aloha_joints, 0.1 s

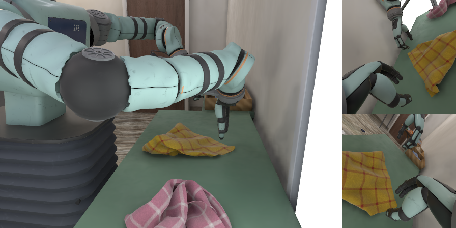R joints 70 41 -58 86 113 -72 -16, 519 -37 61, -1 -1 -100, 6 100 -1, 37, tips 13 15 104, 18 65 105, 3 65 105. L joints 71 75 -68 137 71 -69 76, 421 148 108, 0 0 -100, -86 52 0, 36, tips 12 -15 104, 18 -64 105, 3 -64 105. Torso joints 224. Base. Camera 489 -668 297, -15 95 -29, 99 15 -1
[1.247, 1.306, -1.188, 2.384, 1.246, -1.213, 1.334, 0.44, 0.012, -0.015, 0.104, 0.018, -0.064, 0.105, 0.003, -0.064, 0.105, 1.228, 0.708, -1.015, 1.497, 1.975, -1.264, -0.276, 0.46, 0.013, 0.015, 0.104, 0.018, 0.065, 0.105, 0.003, 0.065, 0.105, 0.224, 0.000, 0.000, 0.000]

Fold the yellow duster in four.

[1.243, 1.321, -1.186, 2.381, 1.246, -1.206, 1.324, 0.45, 0.013, -0.015, 0.104, 0.018, -0.064, 0.105, 0.003, -0.064, 0.105, 1.229, 0.692, -1.016, 1.485, 1.973, -1.264, -0.295, 0.46, 0.013, 0.014, 0.104, 0.018, 0.065, 0.105, 0.003, 0.064, 0.105, 0.224, 0.000, 0.000, 0.000]
